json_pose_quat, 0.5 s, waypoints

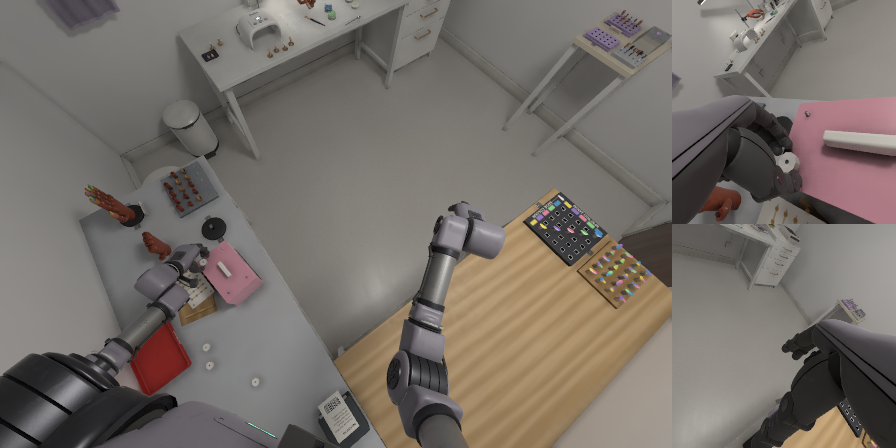R 597 -185 315, 0 0 -100, 100 0 0, 96, tips 15 -12 123, 26 105 124, 5 106 125, -16 106 122, -40 102 103. L 235 534 133, 0 0 -100, -94 -33 0, 32, tips 15 -23 125, 23 -70 125, 5 -70 125, -11 -40 66, -27 -38 59. Base. Camera 212 21 1052, 34 14 -93, 38 -93 0
{"right": {"position": [0.597, -0.185, 0.315], "rotation": [0.000, 0.707, 0.707, 0.000], "gripper": 0.096, "thumb": [0.015, -0.012, 0.123], "index": [0.026, 0.105, 0.124], "middle": [0.005, 0.106, 0.125], "ring": [-0.016, 0.106, 0.122], "little": [-0.040, 0.102, 0.103]}, "left": {"position": [0.235, 0.534, 0.133], "rotation": [0.002, -0.817, 0.577, -0.001], "gripper": 0.032, "thumb": [0.015, -0.023, 0.125], "index": [0.023, -0.070, 0.125], "middle": [0.005, -0.070, 0.125], "ring": [-0.011, -0.040, 0.066], "little": [-0.027, -0.038, 0.059]}, "base": [0.000, 0.000, 0.000]}

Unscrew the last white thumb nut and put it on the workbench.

{"left": {"rotation": [0.002, -0.817, 0.576, -0.001], "gripper": 0.016, "thumb": [0.015, -0.031, 0.125], "index": [0.021, -0.061, 0.125], "middle": [0.005, -0.061, 0.125]}}
